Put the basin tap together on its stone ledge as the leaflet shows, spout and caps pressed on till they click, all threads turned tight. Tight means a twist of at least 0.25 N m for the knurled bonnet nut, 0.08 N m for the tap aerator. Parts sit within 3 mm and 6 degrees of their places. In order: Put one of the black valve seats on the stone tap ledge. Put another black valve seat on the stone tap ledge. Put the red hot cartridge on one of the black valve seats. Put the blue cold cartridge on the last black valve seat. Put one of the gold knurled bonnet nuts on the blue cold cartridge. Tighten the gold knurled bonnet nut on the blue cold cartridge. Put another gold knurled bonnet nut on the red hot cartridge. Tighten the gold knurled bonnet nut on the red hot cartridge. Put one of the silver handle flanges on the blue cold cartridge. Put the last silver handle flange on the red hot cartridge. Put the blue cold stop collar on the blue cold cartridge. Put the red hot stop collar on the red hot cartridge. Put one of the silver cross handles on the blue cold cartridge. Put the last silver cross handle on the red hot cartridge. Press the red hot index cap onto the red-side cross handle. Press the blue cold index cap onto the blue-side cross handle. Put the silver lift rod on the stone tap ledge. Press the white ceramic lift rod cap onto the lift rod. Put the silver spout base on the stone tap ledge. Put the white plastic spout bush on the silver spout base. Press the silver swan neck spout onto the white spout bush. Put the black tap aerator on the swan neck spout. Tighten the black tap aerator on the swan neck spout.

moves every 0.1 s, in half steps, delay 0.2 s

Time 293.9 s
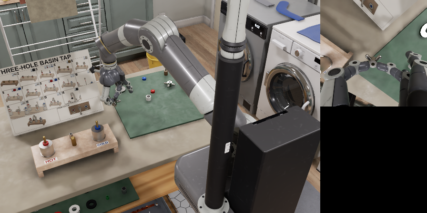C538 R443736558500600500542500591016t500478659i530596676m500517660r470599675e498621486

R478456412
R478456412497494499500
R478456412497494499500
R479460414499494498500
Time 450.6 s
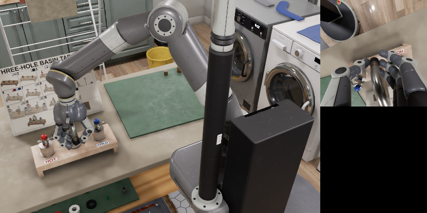C538 R419726485500600500400500494024t500478675i530522677m500525678r470522677e504607478

R499498503500404500500
R499500503500398500500
R498500501500396500500t500506499i500499500m500493498r500499500
R498500501500396500500
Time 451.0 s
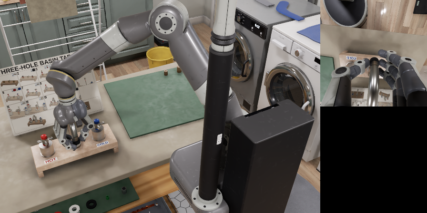C538 R418726485500600500423500436024t500478675i530520677m500525679r470520677e505609482

R498500501500400500500t500505499r500499500
R497500499500430500500t500502499m500497499
Rt500499500i500501500m500501500r500501500
R499500498500524500500t500498500i500503500m500502500r500503500
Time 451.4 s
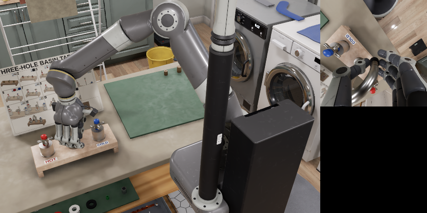C538 R418725486500600500488500401023t500478676i530519677m500525679r470519677e506610487

R500500500500568500500t500497500i500504500m500503500r500504500
R502500499500592500500
R504500498500600500500m500501500
R504500498500604500500
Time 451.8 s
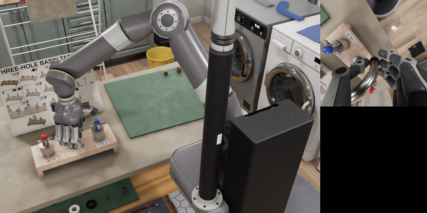C538 R418726486500600500461500408028t500475676i530522677m500527679r470522677e505609484

R502500499500604500500i500500501m500497499r500500501
R502500499500598500500t500502499i500501500r500501500
R502498499500590500500t500500501i500500501m500498500r500501501
R500498500500560500500t500503500i500497500m500495500r500497500
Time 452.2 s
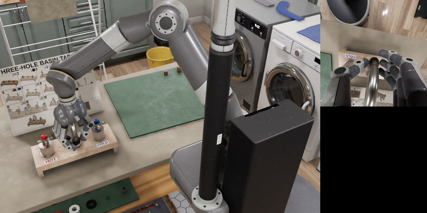C538 R418726485500600500407500463029t500474676i530523678m500526678r470523678e504608479

R500500500500520500500t500501500i500500501m500499500r500500501
R500500500500480500500t500503499i500499500m500498499r500499500
R501500502500452500500t500505498i500498499m500497499r500499499
R501500502500428500500t500506498r500498499
